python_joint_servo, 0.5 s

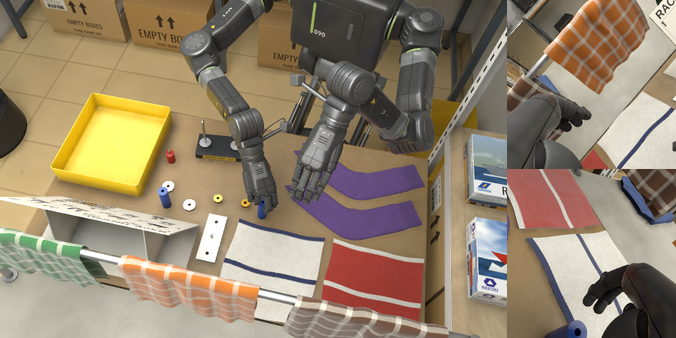R joints 79 15 -77 76 69 -59 10, 565 46 109, 0 0 -100, 64 77 0, 44, tips 15 17 125, 24 76 125, 6 77 125, -10 40 66, -21 39 60. L joints 82 18 -34 84 37 -111 32, 584 156 342, 0 0 -100, -100 0 0, 96, tips 15 12 123, 21 -106 124, 4 -106 125, -13 -107 122, -28 -104 102. Torso joints 293. Base. Camera 1099 304 1173, -47 -26 -84, -50 87 1
right.servo_j([1.372, 0.269, -1.343, 1.334, 1.199, -1.036, 0.175])
right.gripper.move(0.044)
right.move_thumb(0.015, 0.017, 0.125)
right.move_index(0.024, 0.076, 0.125)
right.move_middle(0.006, 0.077, 0.125)
right.move_ring(-0.010, 0.040, 0.066)
right.move_little(-0.021, 0.039, 0.060)
left.servo_j([1.427, 0.311, -0.586, 1.472, 0.645, -1.946, 0.556])
left.gripper.move(0.096)
left.move_thumb(0.015, 0.012, 0.123)
left.move_index(0.021, -0.106, 0.124)
left.move_middle(0.004, -0.106, 0.125)
left.move_ring(-0.013, -0.107, 0.122)
left.move_little(-0.028, -0.104, 0.102)
torso.move(0.293)
base.move(0.000, 0.000, 0.000)

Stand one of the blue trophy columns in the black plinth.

right.servo_j([1.363, 0.271, -1.344, 1.333, 1.195, -1.029, 0.175])
right.move_ring(-0.010, 0.040, 0.067)
right.move_little(-0.021, 0.039, 0.059)
